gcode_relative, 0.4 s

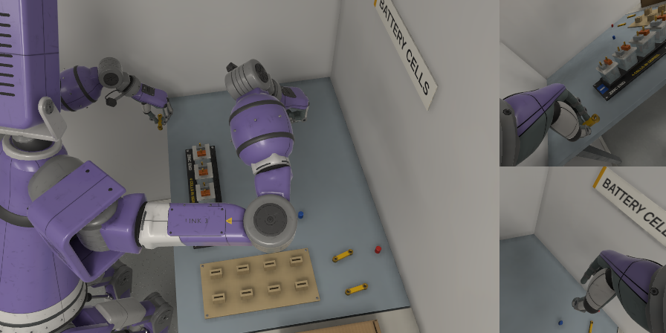R 535 -269 339, 0 1 -100, 91 -42 0, 19, tips 16 23 125, 15 70 125, 6 43 74, -10 40 66. L 472 179 86, 0 0 -100, -67 74 0, 7, tips 15 -34 125, 23 -57 125, 7 -56 125, -10 -43 56. Base. Camera -60 -689 1179, 42 39 -82, 64 -77 -4

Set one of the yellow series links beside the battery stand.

T1 G91 G1 X0.0 Y0.0 Z0.0 A0.0 B0.0 C0.0 S18.4
T2 G91 G1 X-3.9 Y-9.9 Z0.2 A0.0 B0.0 C0.0 S0.0
